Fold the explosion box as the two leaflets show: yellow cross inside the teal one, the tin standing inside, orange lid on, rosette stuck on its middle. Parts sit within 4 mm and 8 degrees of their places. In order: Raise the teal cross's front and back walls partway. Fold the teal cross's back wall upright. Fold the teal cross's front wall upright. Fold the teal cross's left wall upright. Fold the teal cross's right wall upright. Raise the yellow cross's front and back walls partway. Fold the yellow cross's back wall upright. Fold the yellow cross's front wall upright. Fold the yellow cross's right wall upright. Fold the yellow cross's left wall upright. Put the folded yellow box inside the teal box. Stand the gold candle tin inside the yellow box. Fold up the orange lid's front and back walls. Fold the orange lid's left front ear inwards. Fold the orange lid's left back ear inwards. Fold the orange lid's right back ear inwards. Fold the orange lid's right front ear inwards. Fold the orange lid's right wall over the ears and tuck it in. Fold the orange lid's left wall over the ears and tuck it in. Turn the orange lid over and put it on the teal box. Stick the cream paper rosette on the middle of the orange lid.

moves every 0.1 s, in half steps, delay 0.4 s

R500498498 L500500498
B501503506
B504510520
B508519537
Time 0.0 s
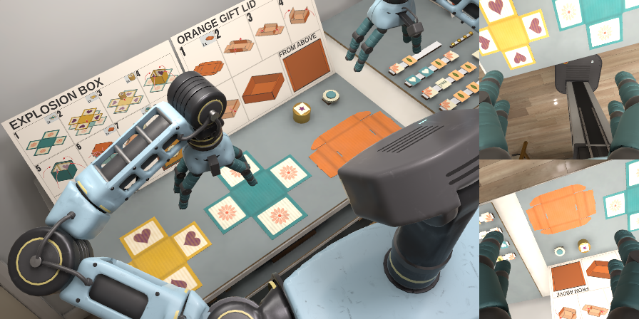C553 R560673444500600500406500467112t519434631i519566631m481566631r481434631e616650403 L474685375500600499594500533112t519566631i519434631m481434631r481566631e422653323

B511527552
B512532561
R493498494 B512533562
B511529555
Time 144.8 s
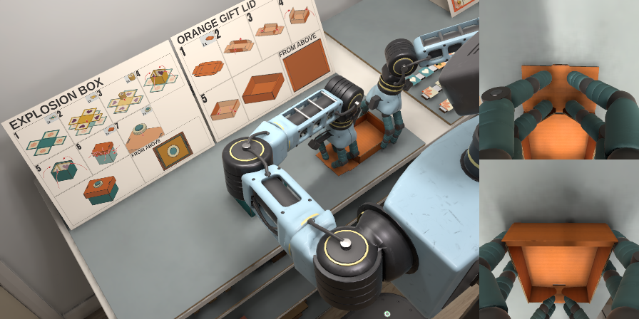C553 R567750456483598487561500420091t519448631i519555632m481553632r481447631e648669455 L541751436501600500440500580015t519516631i519485631m481485631r481515631e490682380

L478458480509510498500
L464442470517522498500r500501500
L464450470526538496500
L471470474532550496500
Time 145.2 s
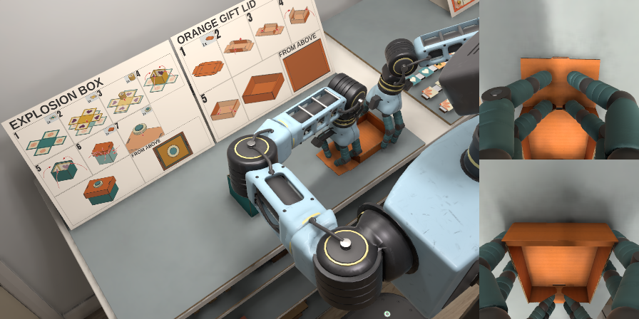C553 R568750457484598488561500420091t519448631i519555632m481553632r481447631e648669455 L543751438500600500440500580015t519516631i519485631m481485631r481515631e492682381

L479482478536558495500
L482488481538560495500e439492439
R500500498 L482488481540560496500
L482488481540560496500
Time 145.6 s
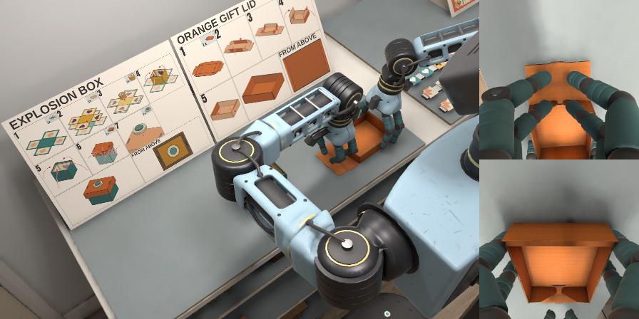C553 R567750456483598487561500421091t519448631i519555632m481553632r481447631e648669455 L538743434503599510451492587015t519516631i519485631m481484631r481516631e481678374

L480488481540560496500
L480490482540560496500
L480490482538560495500
L482490483538560495500
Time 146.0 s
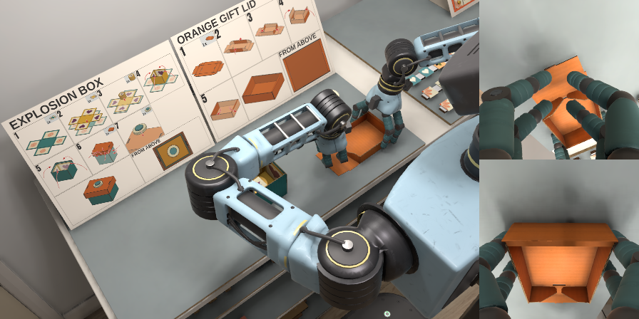C553 R567750456483598487561500420091t519448631i519555632m481553632r481447631e648669455 L535741432512595530483473595015t519516631i519484631m481484631r481516631e471677363

L482490483539560493500
L481490485541560494500
L479490484541560494500
L479492486540560496500
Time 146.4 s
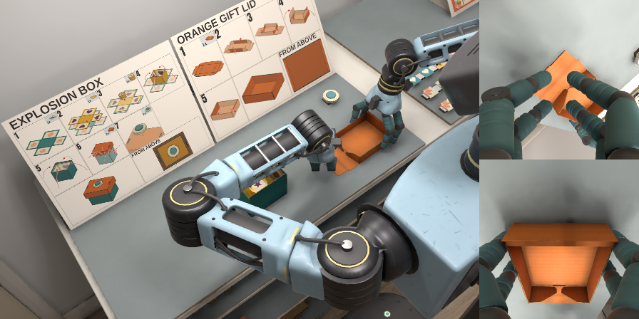C553 R567750456483598487561500420091t519448631i519555632m481553632r481447631e648669455 L532739430527586543514452587015t519516631i519484631m481484631r481516631e464678351

L479492486540560496500
L482492489536552495500
hold
L495496497513516497500
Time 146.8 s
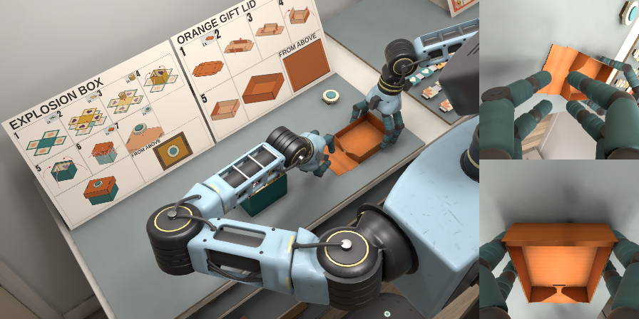C553 R567750456483598487561500420091t519448631i519555632m481553632r481447631e648669455 L530738427546574548538434565015t519516631i519484631m481484631r481516631e460678340

L500498498
L502498499502502500500
hold
hold
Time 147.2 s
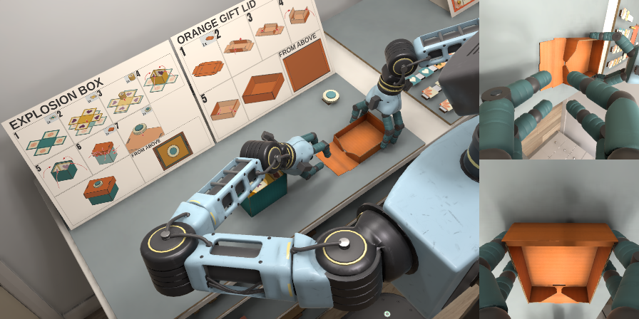C553 R567750456483598487561500420091t519448631i519555632m481553632r481447631e648669455 L527736426561564547550424540015t519516631i519484631m481484631r481516631e460681335

R500456498 L502500499
R500412498 L506502501
R499378498 L508504502
R499368498 L510506502
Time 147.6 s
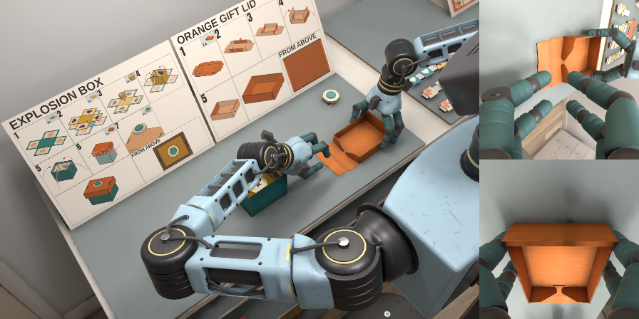C553 R567750456483598487561500420091t519448631i519555632m481553632r481447631e648669455 L527736426561564547551423539015t519516631i519484631m481484631r481516631e460681335

R499366496 L511508505500500502500
R499372498 L518510511
R500404498 L544516532e515504555
L568520548e526506583
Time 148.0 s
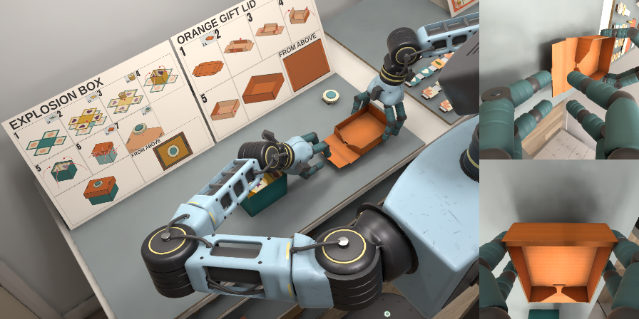C553 R567737457483598488560501420091t519448631i519555632m481553632r481447631e651665454 L528737427561564547551423539015t519516631i519484631m481484631r481516631e460682336

R500514498e495498503 L566520548500500500500e529508580
R500572498e493512504 L551516534e524508558
R500610498 L529514518500500500500
R501620494 L515514508
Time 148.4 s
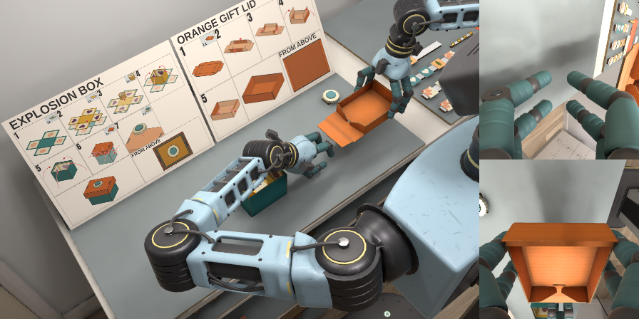C553 R567718456483598488561501420091t519447631i519555632m481553632r481447631e652661453 L532739430561564546551424539015t519516631i519484631m481484631r481516631e462682343

R501590494
Lt500501501
L502500499r500499500
hold
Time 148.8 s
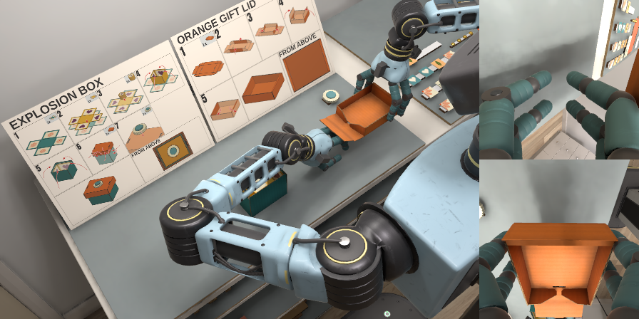C553 R567729457483598487561500420091t519448631i519555632m481553632r481447631e651664454 L541742436561565546551424539015t519515631i519484631m481484631r481516631e465684351

hold
hold
R500522498 L502504499t500499500
R500544498 L506510501502500499500r500501500
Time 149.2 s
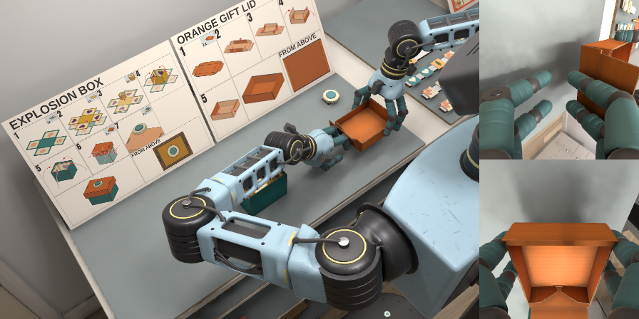C553 R567737456483598487561500421091t519448631i519555632m481553632r481447631e650666454 L541743436561565546552424539016t519516631i519484631m481484631r481515631e465684351

R500556498 L510512502509500490500
R500554498 L511510505516500479500
R499542498 L513506507516500477500t500501500
R499532496 L514502510516500479500
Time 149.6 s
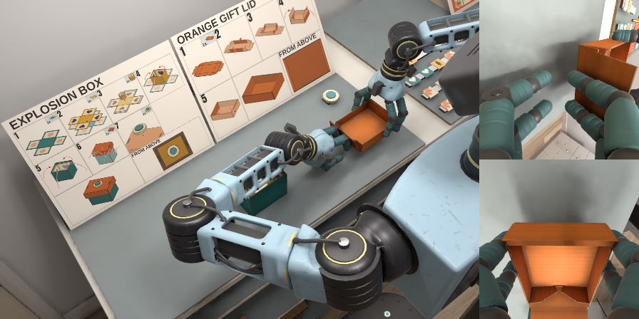C553 R567740456484598487561500420091t519448631i519555632m481553632r481447631e650667454 L541744436561564546551423539014t519515631i519484631m481484631r481515631e466685351

R499520496 L517500513
R500512498r500525500 L519502513503500495500t500502500
L520502511493500511500
L517502506481500524500
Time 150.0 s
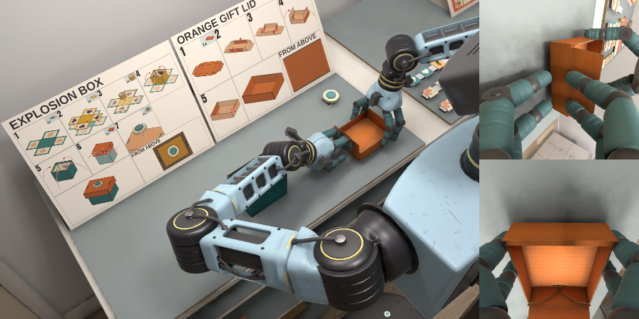C553 R567748456483598487561500421091t519448631i519555632m481553632r481447631e648669455 L544745438568553550543415532014t519515631i519484631m481484631r481515631e467692348

L513500505475500535500t500502500
L509502504471498540500r500502501
L507502504471498542500
L505504503468498544500t500499500e541432574
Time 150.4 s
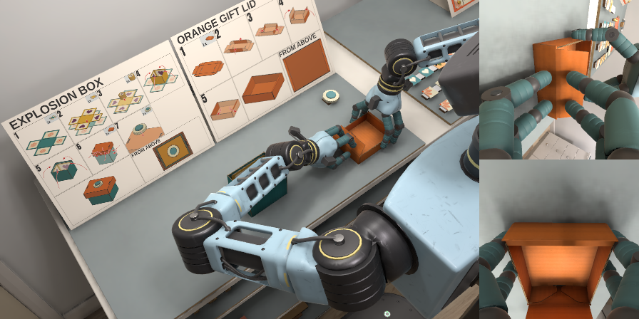C553 R567750456484598487561500421091t519448631i519555632m481553632r481447631e648670455 L547745440567556549545417534015t519516631i519484631m481484631r481515631e469691353

L505504503468498544500
L505504503468500544500
L505506503468500544500
L505508503470500544500
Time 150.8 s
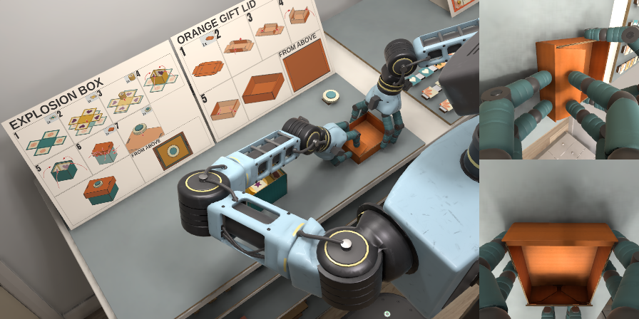C553 R567750457484598488561500421091t519448631i519555632m481553632r481447631e648670455 L548746441552576538561435546016t519517631i519484631m481484631r481516631e472678365

L508510502471500542500
L508512502471500542500
L506514501469498542500
L504516501471498540500
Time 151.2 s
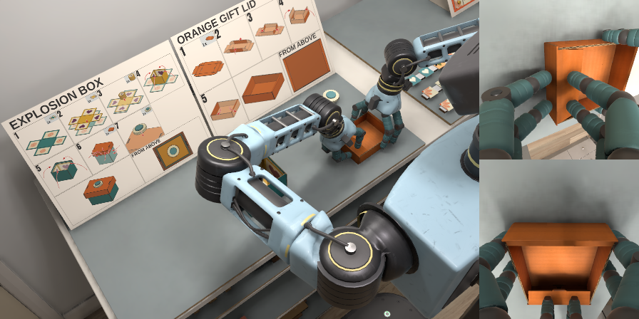C553 R567750457484598488561500421091t519448631i519555632m481553632r481447631e648670455 L548748442532592523573460555015t519516631i519484631m481484631r481516631e482671376

L502512499480500530500r500499500
hold
L501500496496500507500t500499501
L499500498
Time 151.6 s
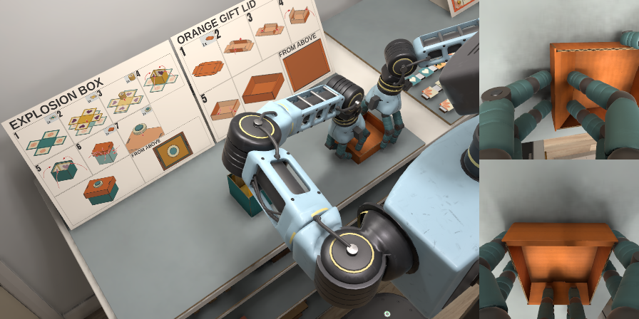C553 R567750457484598488561500420091t519448631i519555632m481553632r481447631e647670455 L549750442510599506579488560015t519516631i519484631m481484631r481517631e495669385

Lr500499500
hold
Lr500499500
Lt500500499
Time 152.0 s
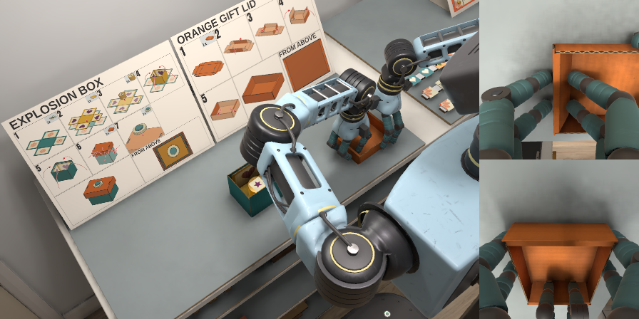C553 R567750456484598488561500421091t518448631i519555632m481553632r481447631e647670455 L549751442502600502580497560015t519516632i519484631m481484631r481516631e500669387

Lt500498499i500506500m500505500
L497500497498500501500
L495500497497502505500t500499500m500505500
L497500497497502505500t500495498i500507497m500506497r500492497
L497500497t500486494i500519490m500518491r500478490
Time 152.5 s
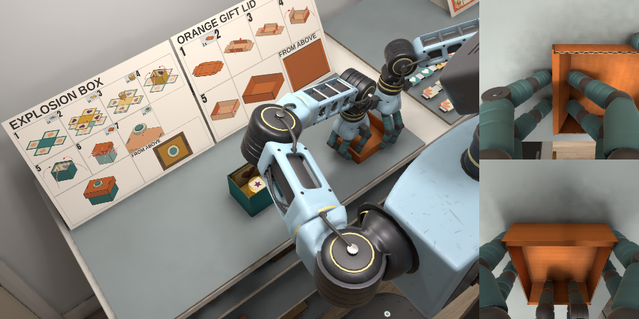C553 R567750457484598488561500421091t518448631i519555632m481553632r481447631e647670455 L549751442502600502580497560015t519516631i519484631m481484631r481516631e500669387

Lt500478489i500529482m500528483r500467482
R501498496 Lt500478488i500531480m500530481r500467480
Lt500481490r500471482
Lt500485492r500474484
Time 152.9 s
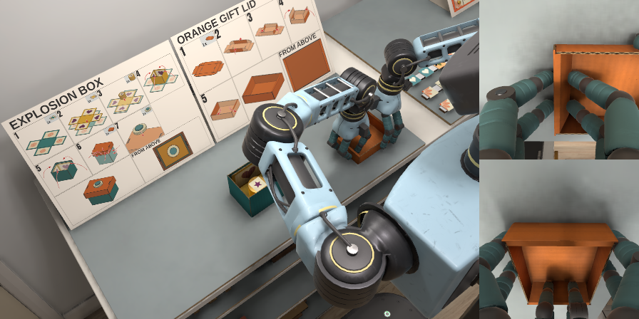C553 R567750457484598488561500420091t518448631i519555632m481553632r481447631e647670455 L548751442500600500580500559011t519515631i519488632m481488631r481515631e502669387

hold
hold
L500500500499500504500t500490496i500521488m500519489r500481490
L500500498497500505500t500494498i500515492m500514493r500487494
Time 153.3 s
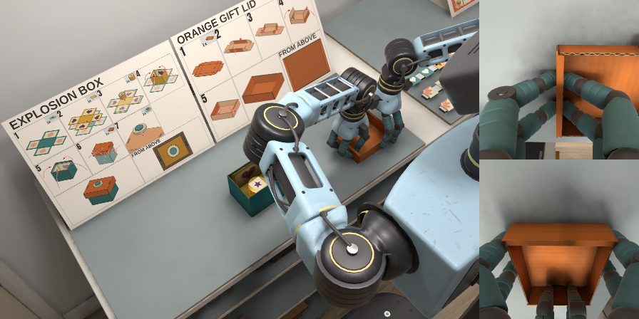C553 R567750457483598488560500420091t519448631i519555632m481553632r481447631e648670455 L548751442500600500580500559000t519508628i519492629m481492629r481508629e502669387

L500500498494500509500t500497499i500511494m500510495r500491496
L500500498494500509500t500498500i500508497m500507497r500494498
L500500498493500511500t500499500i500506497m500505498r500496498
L500500498494500509500t500500501i500504498m500503499r500498499
L500500498496500507500t500501500i500503498m500502499r500498499
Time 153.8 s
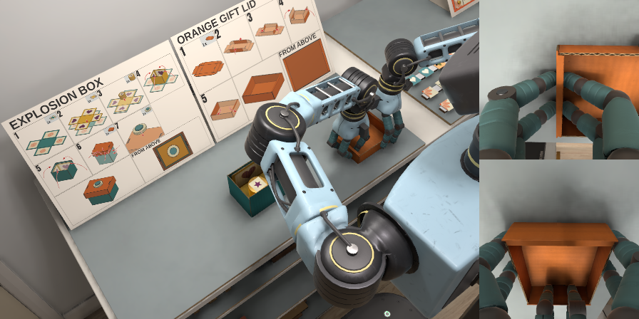C553 R567750457483598488560500420091t519448631i519555632m481553632r481447631e648670455 L548751442498600498580503559001t519509629i519492630m481492629r481509629e503669388

Lt500501500i500503499m500502499r500499500
Li500502499m500501499r500499500
Lr500500501
Li500501499r500499499
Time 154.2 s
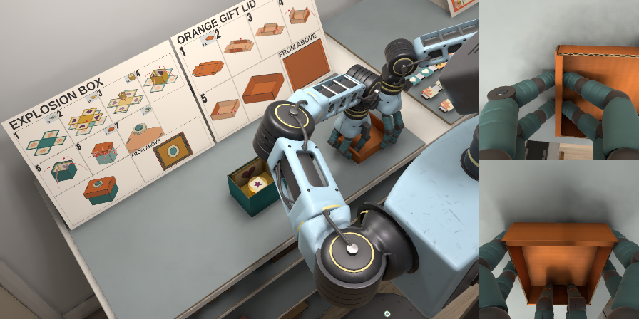C553 R567750457484598488560500420091t519447631i519555632m481553632r481447631e648670455 L548751442493600494580509559003t519510630i519491630m481491630r481510630e507670389

Rt500517501i500473501m500475500 Lm500501500
L500500498500500498500t500501500m500500501r500500499
L499500498503500495500t500506501i500495501m500495501r500505501
L497486497507500489500t500511501i500489501m500489501r500512501
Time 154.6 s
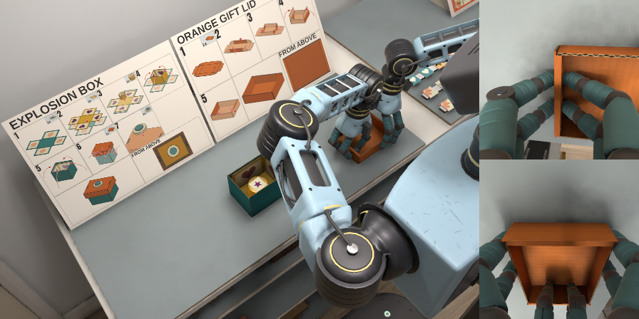C553 R567750457484598488560500420091t519447631i519555632m481553632r481447631e648670455 L548751442491599494580511559005t519511630i519490630m481490629r481511630e508670389

L495452495510500486500t500513501i500486501m500486500r500514501
L488432489510500486500t500510501m500489501r500511501
L471444476m500493500
L464472470
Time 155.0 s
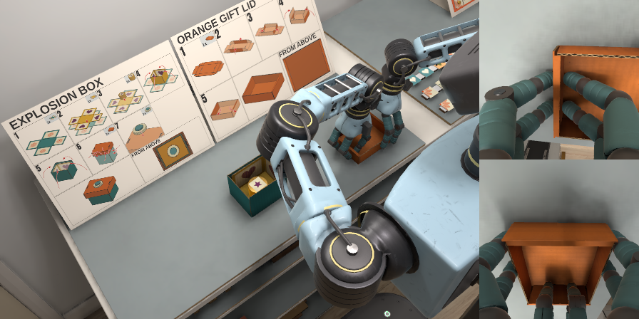C553 R567750457484598488560500420091t519448631i519555632m481553632r481447631e648670455 L548751442493600495580509559010t519514630i519488630m481488630r481512630e506669389

L471504476
L483518485500500500500i500499500
hold
L499504496
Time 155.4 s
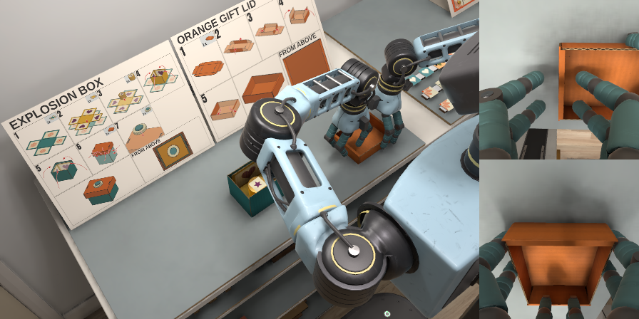C553 R567750456483598487561500420091t519448631i519555632m481553632r481447631e648670455 L546743440500600500580501559034t519525631i519476631m481475631r481524631e496664385

L499488496
L497474495500492500500t500499500
L495464495500474500500
L495466495500462500500
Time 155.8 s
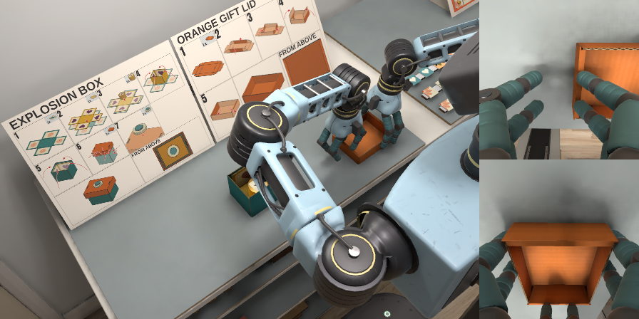C553 R567750456483598488561500421091t519448631i519555632m481553632r481447631e648670455 L543744438500600500580500559035t519526631i519475631m481474631r481525631e495664384

L497478495500468500500
L499488498
hold
hold
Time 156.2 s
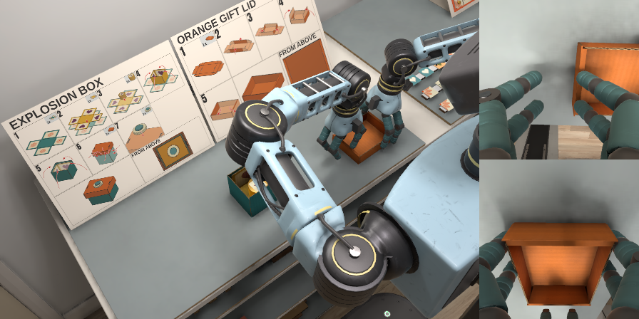C553 R567750456484598488561500420091t519448631i519555632m481553632r481447631e648670455 L543741438500600500576500565034t519525631i519475631m481474631r481525631e493662383

hold
R498464500496492509500 L476462488504498491500t500510500i500491500m500491500r500509500
R499428504489482520500 L451426481511496482500t500522500i500479500m500479500r500521500
R496402507484474529500 L432400474515492473500t500532500i500468500m500468500r500532500e402456421
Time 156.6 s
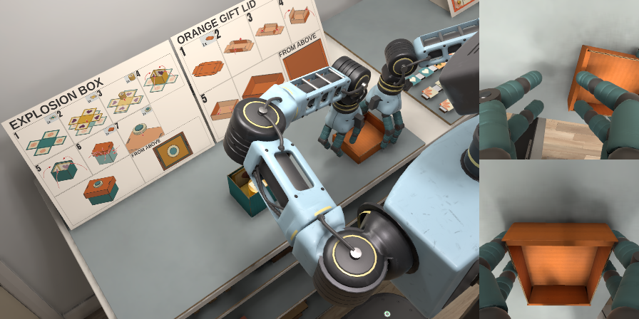C553 R567750456483598487561500420091t519448631i519555632m481553632r481447631e648670455 L542739438500600500568500573034t519525631i519475631m481474631r481525631e493661383

R494398507483468533500 L431396472517488467500t500533498i500462497m500462497r500538497
R490412506486466538500 L442416475514480462500t500535490i500459489m500460489r500541489
R486432505488464540500 L458440479510470459500t500532486i500464485m500464485r500536485
R483450502492466541500 L470460482507464456500t500523487
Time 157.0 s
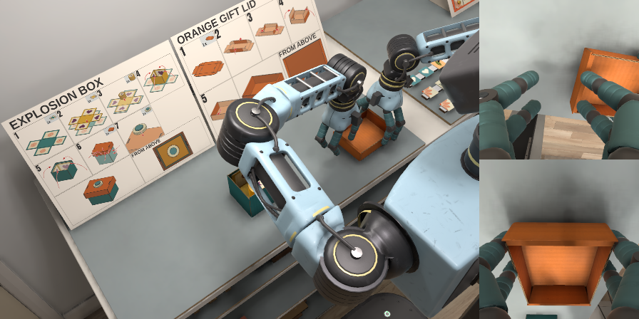C553 R567743457478596483565501424091t519448631i519555632m481553632r481447631e652668453 L538732437505600503567494574059t519539632i519463631m481463631r481537632e484657377

R481458501492466541500 L473472483504462453500
R481462501494466542500 L475476483504462453500t500505497
R482462499494466542500 L476478481504460453500
R480462499494466542500e495500505 L478476482504460453500
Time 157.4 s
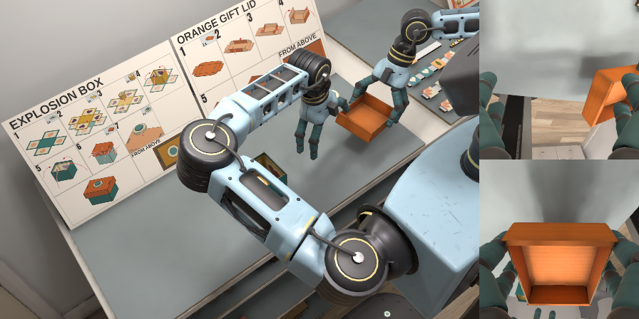C553 R565729458464588470577511437091t519448631i519555632m481553632r481447631e657668450 L530719433525596514553474581112t519581622i519419622m481419622r481581622e471655362

R480462499494468542500 L480476482504460453500
R479462501494468542500 L480478482504462453500
R477464500495468544500 L481480485504462453500
R474470496498470549500 L488484491502466451500
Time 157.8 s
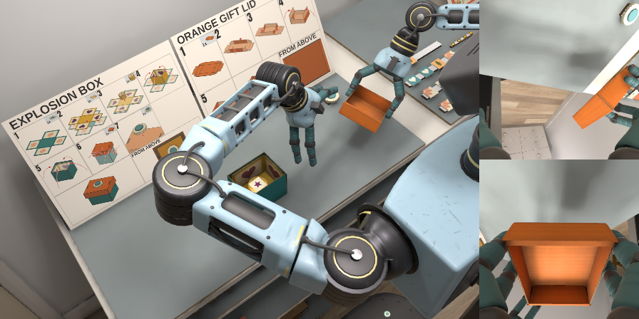C553 R562723458451577458584528453091t519448631i519555632m481553632r481447631e658669450 L526715431545586524526462589112t519589617i519411617m481411617r481589617e463661350

R468474490503474554500 L497486497499472448500
R464480487508478560500 L505492503497480448500
R461482484509480562500 L508494508495484447500
R459484483511482563500 L512496511495484447500
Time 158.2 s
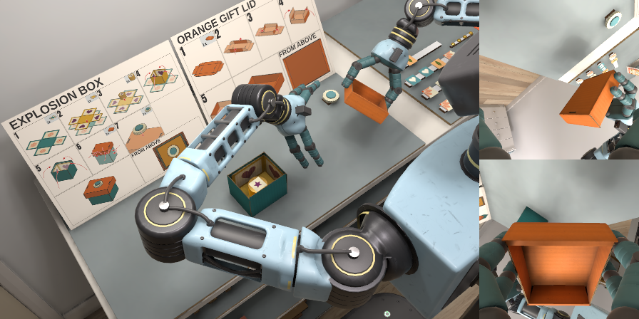C553 R558717458443562446582546467091t519448631i519555632m481553632r481447631e655670452 L524711429559571538494457590112t519589617i519411617m481411617r481589617e459666337

R457486483511484563500 L514496512495484447500
R457486483511484563500 L514496512495486447500
R455486482510484565500r501524500 L516496510495486447500
R455486480510484565500 L516496510495486445500
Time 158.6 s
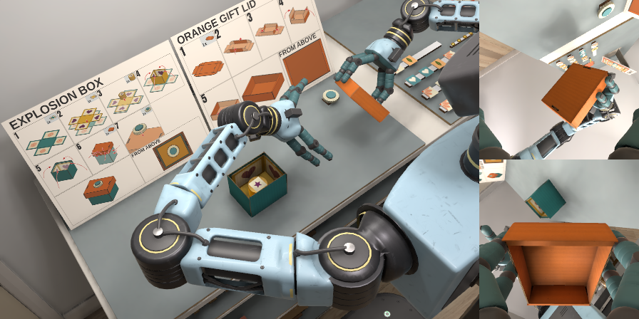C553 R551713456434543439566573480091t519448631i519555632m481553632r481447631e653674452 L525709430572553545471464589112t519589617i519411617m481411617r481589617e458674334

R455486482510484565500 L516496510495486445500
R455486480511484563500 L515498512495486445500
R459488483509486560500 L516498510494486449500
R470490486508490543500 L511498507497490464500
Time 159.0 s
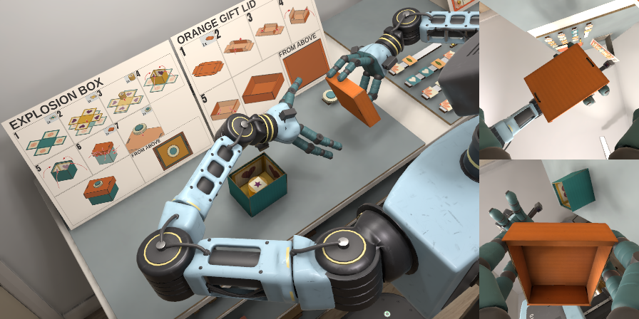C553 R544710453428522434537592490091t519448631i519555632m481553632r481447631e648681453 L527708433581531550455479587112t519589617i519411617m481411617r481589617e460683332

hold
R495498495502498509500
L502498499500498498500
hold
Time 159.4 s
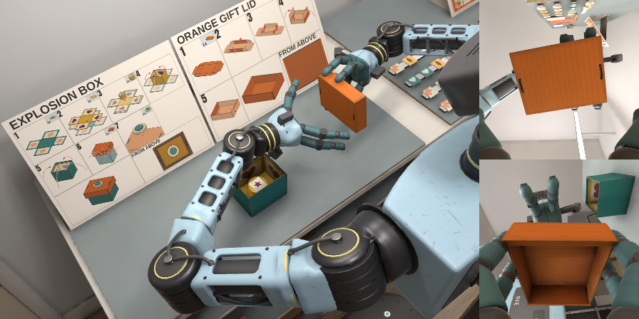C553 R537708451431501428504600498091t519448631i519555632m481553632r481447631e639689454 L530707435583508556444497583112t519589617i519411617m481411617r481589617e463694331

R500498498
hold
hold
hold
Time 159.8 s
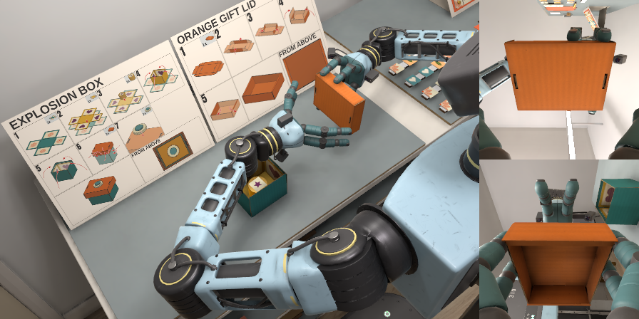C553 R535707450432497427497600499091t519448631i519555632m481553632r481447631e638690454 L530707435582504557443500582112t519589617i519411617m481411617r481589617e463695331

R503498497 L505498497
hold
hold
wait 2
R500498498 L529502518500502498500t500488508i500513508m500513508r500488508
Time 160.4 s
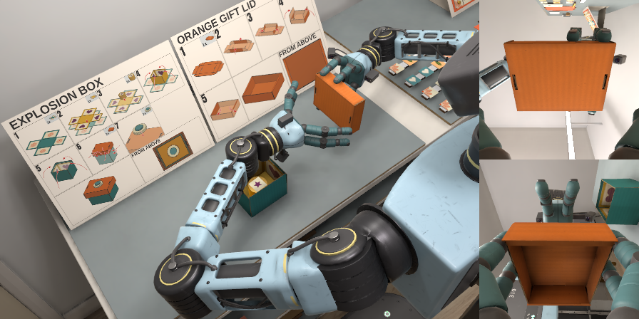C553 R535707450432497427497600499091t519448631i519555632m481553632r481447631e638689454 L530707435582504557442500582112t519589617i519411617m481411617r481589617e463695331

L551504534501504496500
L550504531t500489507i500512508r500488507
L530500518t500493504i500509505m500509505r500492504
Lt500485507i500513507m500513507r500487507
L502498499500500500500i500513506r500487506
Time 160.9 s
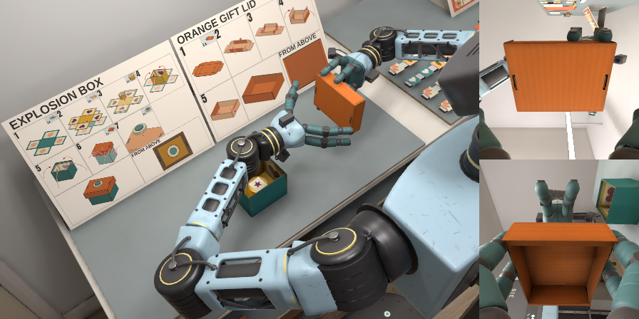C553 R535707450432497427497600499091t519448631i519555632m481553632r481447631e638689454 L532707437582503557443500582112t519584621i519416620m481415620r481585620e465696334

Lt500499500m500511505r500494503
L503500497t500499500i500503501m500501500r500498500
Lt500495502i500508503m500506502r500493502
Lt500492504r500491504
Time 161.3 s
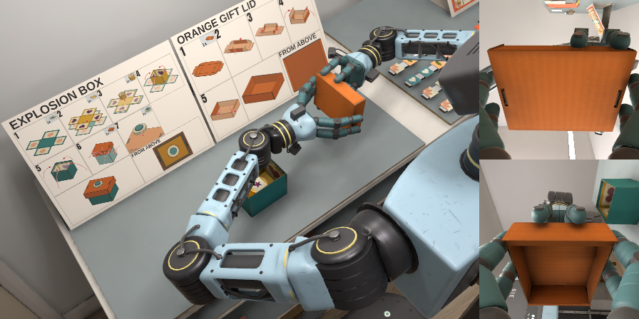C553 R536707450432497427497600499091t519448631i519555632m481553632r481447631e638689454 L537707440583502556444501583112t519572628i519429628m481428628r481573627e466697338

Lt500493503r500491504
hold
Lr500492503
hold
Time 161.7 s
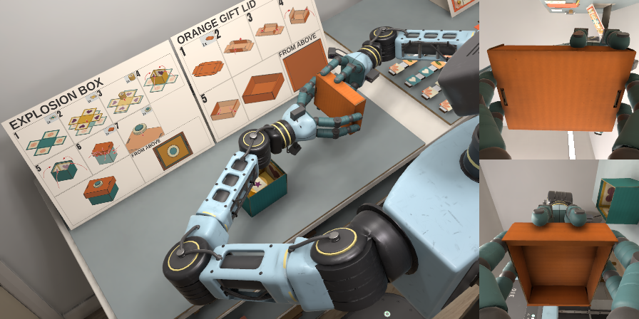C553 R536707450432497427497600499091t519448631i519555632m481553631r481447631e638689454 L537707440583502556444501583112t519572628i519430628m481430628r481572627e466697338

Rt500509501i500486502m500488501r500512501
Rt501500500i500501500m500501500r500501500 L499498496
Rt500498500i500502500m500502500r500498500 L498498493
Rt500496500i500504500m500504500r500496500 L494498492
Rt500491500i500509500m500509500r500489500 L480498482500502506500
Rt500489500i500510500m500509500r500489500 L456498470502504515500
Rt500493500i500506500m500506500r500493500 L441498462505506530500
Ri500501500 L443498463508508541500
